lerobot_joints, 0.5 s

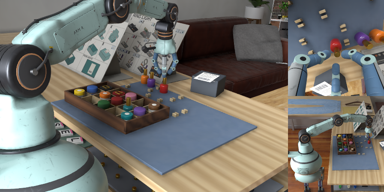R joints 73 63 37 11 69 -30, 194 -703 100, 5 -14 -99, 70 -70 14, 28, tips 0 -22 147, 19 11 147, -19 11 147. Torso joints 188. Base. Camera -789 271 518, 70 -62 -36, -64 -76 6
{"j1.pos": 73.2, "j2.pos": 62.8, "j3.pos": 37.2, "j4.pos": 11.4, "j5.pos": 68.6, "j6.pos": -30.1, "grip.pos": 19, "thumb_x.pos": 0.0, "thumb_y.pos": -21.8, "thumb_z.pos": 146.7, "index_x.pos": 18.7, "index_y.pos": 10.8, "index_z.pos": 146.7, "middle_x.pos": -19.1, "middle_y.pos": 10.7, "middle_z.pos": 146.5, "t1.pos": 188.4, "forward.pos": 0.0, "left.pos": 0.0, "turn_left.pos": 0.0}

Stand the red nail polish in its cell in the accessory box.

{"j1.pos": 73.1, "j2.pos": 65.5, "j3.pos": 32.6, "j4.pos": 11.1, "j5.pos": 70.0, "j6.pos": -29.4, "grip.pos": 19, "thumb_x.pos": 0.0, "thumb_y.pos": -21.6, "thumb_z.pos": 146.7, "index_x.pos": 18.6, "index_y.pos": 10.9, "index_z.pos": 146.8, "middle_x.pos": -18.6, "middle_y.pos": 10.3, "middle_z.pos": 146.9, "t1.pos": 188.5, "forward.pos": 0.0, "left.pos": -0.2, "turn_left.pos": 0.0}
